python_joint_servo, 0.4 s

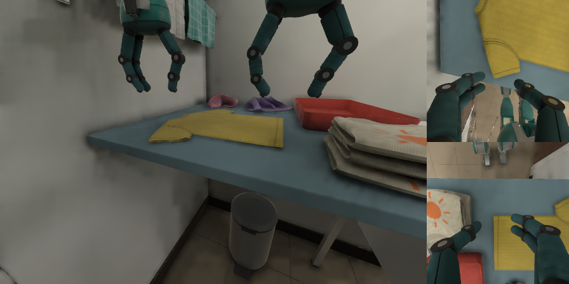R joints 110 40 -64 99 97 -100 -2, 444 -11 117, 0 0 -100, 7 100 0, 51, tips 0 -37 146, 12 30 147, -12 30 147. L joints 147 -19 125 110 -107 -85 38, 463 237 118, 0 0 -100, 8 -100 0, 50, tips 0 37 146, 12 -30 147, -12 -30 147. Torso joints 431. Base. Head 17 23. Camera 191 27 122, 88 27 -39, 29 -96 0
right.servo_j([1.921, 0.707, -1.121, 1.734, 1.700, -1.738, -0.039])
right.gripper.move(0.051)
right.move_thumb(0.000, -0.037, 0.146)
right.move_index(0.012, 0.030, 0.147)
right.move_middle(-0.012, 0.030, 0.147)
left.servo_j([2.564, -0.326, 2.174, 1.913, -1.863, -1.486, 0.668])
left.gripper.move(0.050)
left.move_thumb(0.000, 0.037, 0.146)
left.move_index(0.012, -0.030, 0.147)
left.move_middle(-0.012, -0.030, 0.147)
torso.move(0.431)
base.move(0.000, 0.000, 0.000)
head.move(0.299, 0.401)

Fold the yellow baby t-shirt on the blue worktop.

right.servo_j([1.925, 0.655, -1.139, 1.621, 1.663, -1.727, -0.081])
right.gripper.move(0.036)
right.move_thumb(0.000, -0.026, 0.145)
right.move_index(0.012, 0.023, 0.146)
right.move_middle(-0.012, 0.023, 0.146)
left.servo_j([2.564, -0.371, 2.187, 1.938, -1.836, -1.484, 0.711])
left.gripper.move(0.035)
left.move_thumb(0.000, 0.024, 0.144)
left.move_index(0.012, -0.023, 0.146)
left.move_middle(-0.012, -0.023, 0.146)
